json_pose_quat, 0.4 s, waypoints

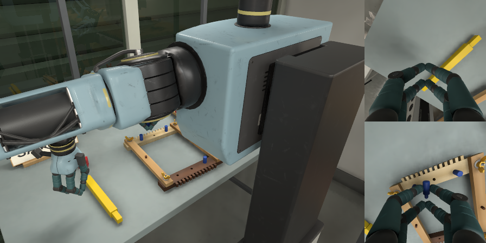R 521 -42 84, 0 0 -100, -43 -90 0, 9, tips 18 -10 131, 19 15 131, -19 6 130, -19 -6 130. L 335 325 107, 0 -1 -100, 64 -77 1, 0, tips 19 6 131, 19 -7 131, -19 -7 130, -19 6 130. Base. Camera -270 458 641, 65 -56 -50, -65 -76 1
{"right": {"position": [0.521, -0.042, 0.084], "rotation": [0.001, -0.976, 0.219, -0.001], "gripper": 0.009, "thumb": [0.018, -0.010, 0.131], "index": [0.019, 0.015, 0.131], "middle": [-0.019, 0.006, 0.130], "ring": [-0.019, -0.006, 0.130]}, "left": {"position": [0.335, 0.325, 0.107], "rotation": [0.003, 0.941, 0.338, 0.001], "gripper": 0.000, "thumb": [0.019, 0.006, 0.131], "index": [0.019, -0.007, 0.131], "middle": [-0.019, -0.007, 0.130], "ring": [-0.019, 0.006, 0.130]}, "base": [0.000, 0.000, 0.000]}

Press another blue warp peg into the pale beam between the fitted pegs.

{"right": {"position": [0.503, -0.006, 0.084], "rotation": [0.001, -0.890, 0.456, 0.002], "gripper": 0.000, "thumb": [0.019, -0.006, 0.129], "index": [0.019, 0.006, 0.128], "middle": [-0.019, 0.000, 0.127], "ring": [-0.019, 0.000, 0.127]}, "left": {"thumb": [0.019, 0.004, 0.129], "index": [0.019, -0.003, 0.129], "middle": [-0.019, -0.004, 0.129], "ring": [-0.019, 0.003, 0.129]}}
